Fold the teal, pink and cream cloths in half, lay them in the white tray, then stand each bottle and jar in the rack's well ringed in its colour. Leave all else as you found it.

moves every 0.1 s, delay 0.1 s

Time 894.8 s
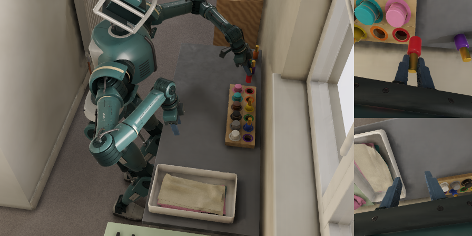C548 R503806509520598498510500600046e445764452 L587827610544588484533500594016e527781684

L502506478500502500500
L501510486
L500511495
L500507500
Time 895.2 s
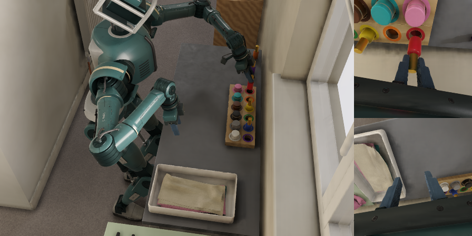C548 R503806509520598498510500600046e445764452 L587830602544588483535500594016e530783679

hold
hold
hold
L500501500
L500502500
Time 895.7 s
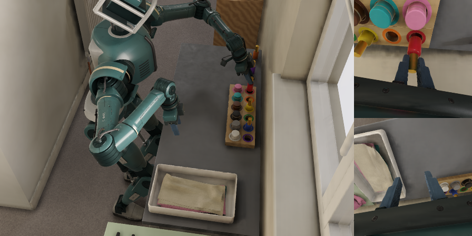C548 R503806509520598498510500600046e445764452 L587832602544588483535500594016e530783679

L500503500
L500503500
L500504500
L500504500
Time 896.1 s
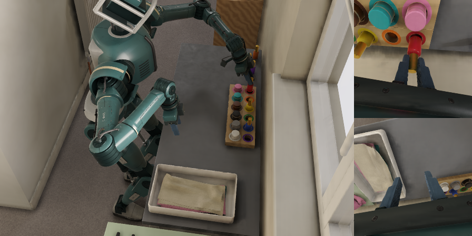C548 R503806509520598498510500600046e445764452 L588833602544588483535500594016e530784679

L500505500
L500505500
L500505500
L500505500
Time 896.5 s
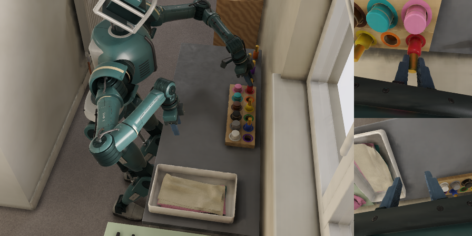C548 R503806509520598498510500600046e445764452 L588835602544588483535500594016e530785679

L500505500
L500505500
L500505500
L500506500
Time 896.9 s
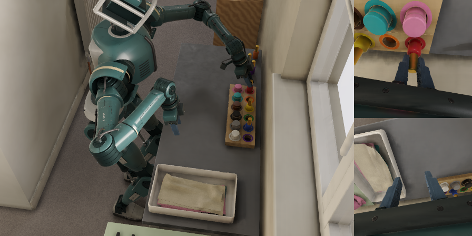C548 R503806509520598498510500600046e445764452 L588837602544588483535500594016e529785679

L500505500
L500500500
hold
hold
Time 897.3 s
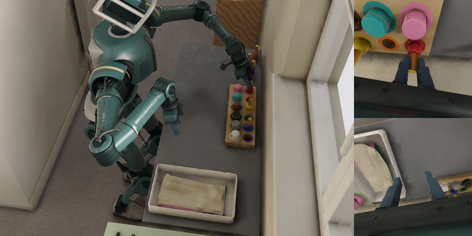C548 R503806509520598498510500600046e445764452 L588838602544588483535500594016e529786679

hold
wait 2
L500500500500500500520
hold
hold
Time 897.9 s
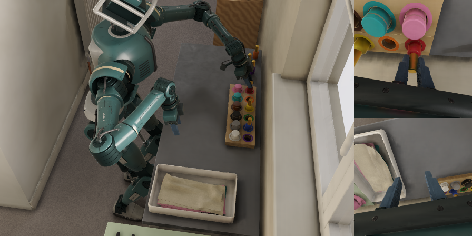C548 R503806509520598498510500600046e445764452 L588838602544588483535500594021e529786679

hold
hold
hold
L496494502
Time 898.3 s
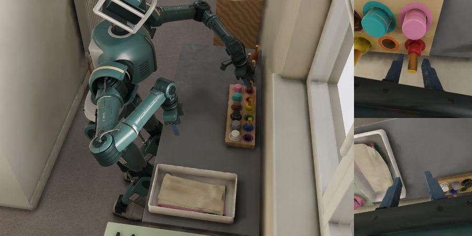C548 R503806509520598498510500600046e445764452 L588838602544588483535500594036e529786679

L490486503
L485477506
L482474510500499500500
L488480520500497500500
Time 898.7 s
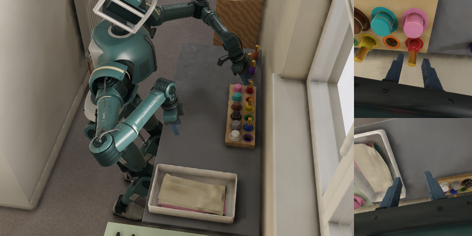C548 R503806509520598498510500600046e445764452 L582830605544588484535500594036e527783683

L495489531500494500500
L501496538500493500500
L504499539500493500500
L505500539500493501500
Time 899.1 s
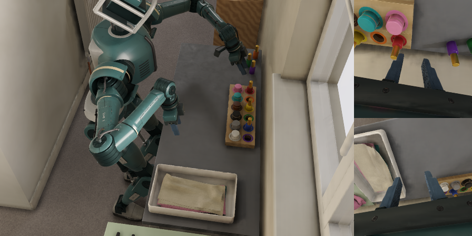C548 R503806509520598498510500600046e445764452 L581827620546588488526500597036e521781693

L506500540500493501500e482492521
L506500540500493500500
L505500540500493499500
L504501539500493500500
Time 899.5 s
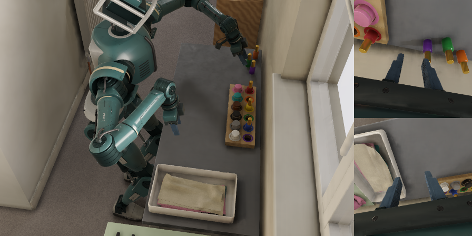C548 R503806509520598498510500600046e445764452 L584827636547588492516500599036e513779701

L505500539500493500500
L506501538500492500500
L506504536500493500500
L506509525500495500500
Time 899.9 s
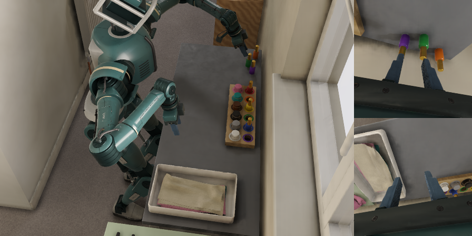C548 R503806509520598498510500600046e445764452 L586827653547588497505501600036e506778706

L506513511
L505510503501500500500
L502504500
hold
